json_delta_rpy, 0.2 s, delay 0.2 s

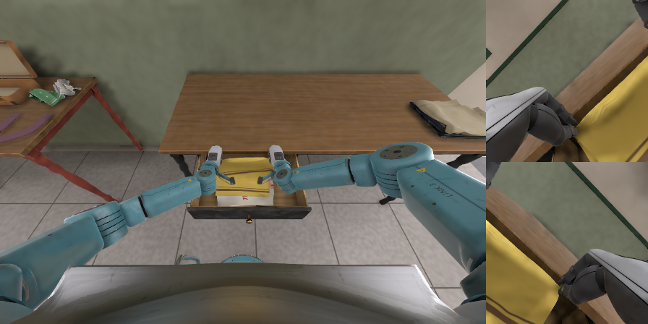R 572 -130 803, 50 0 -87, 87 1 50, 0, tips 14 42 123, 22 49 125, 5 42 122. L 570 108 803, 50 0 -87, -87 0 -50, 0, tips 14 -37 124, 21 -47 125, 5 -45 123. Base. Head 0 55. Camera 125 0 1399, 57 0 -82, 0 -100 0

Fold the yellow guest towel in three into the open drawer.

{"right": {"position": {"x": -11.5, "y": 0.3, "z": -0.9}, "rotation": {"roll": 0.0, "pitch": 2.5, "yaw": 0.0}}, "left": {"position": {"x": -11.4, "y": 0.5, "z": -1.4}, "rotation": {"roll": 0.0, "pitch": 3.0, "yaw": 0.0}}}
